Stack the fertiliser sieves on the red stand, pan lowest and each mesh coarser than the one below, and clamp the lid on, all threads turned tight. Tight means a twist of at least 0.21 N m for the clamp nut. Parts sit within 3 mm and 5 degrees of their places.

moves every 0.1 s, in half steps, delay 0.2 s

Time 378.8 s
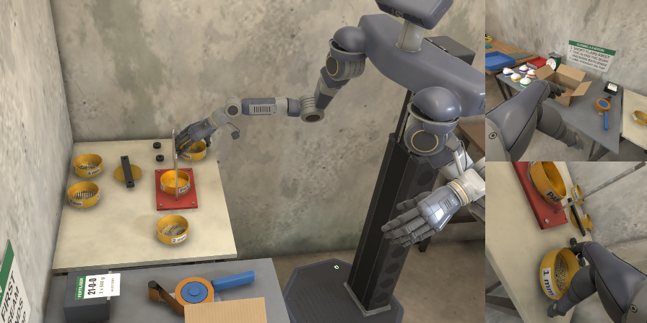C536 R468774651472592528417492445096t515483621i521610623m504609623r487609620l472608600e579726661 L599686465436571529552511585096t515512623i521394624m504394625r487393622l472396602e684711508

Rt500514504i500492503m500502500r500499500l500498501
Rt501524505i500486505m500500501
Rt501533505i499480505m500496500
Rt501528504i499478506
Rt501529504i499473506m500489501r500496500l500497502
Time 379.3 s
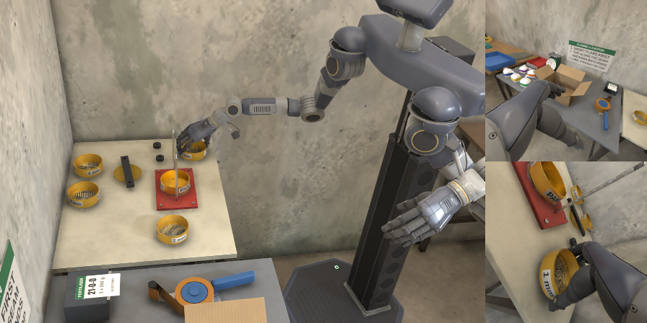C536 R468774651472592528417491445096t515490623i521610623m504604625r487602622l472601604e579726661 L599686465436571529552511585096t515512623i521394624m504394625r487393622l472396602e684711508

hold
Rt501529504r500495501
R500500500
R502494501
R502486501
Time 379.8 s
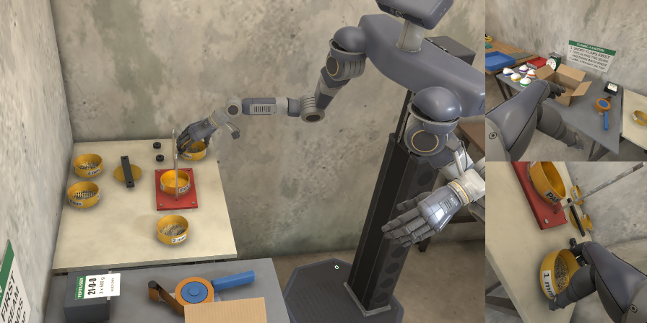C536 R468773651472592528417491445096t515490623i521608623m503603626r487600622l472598606e579726661 L599686465436571529552511585096t515512623i521394624m504394625r487393622l472396602e684711508

R502480501
R500474500
R502482501
R502490501
hold
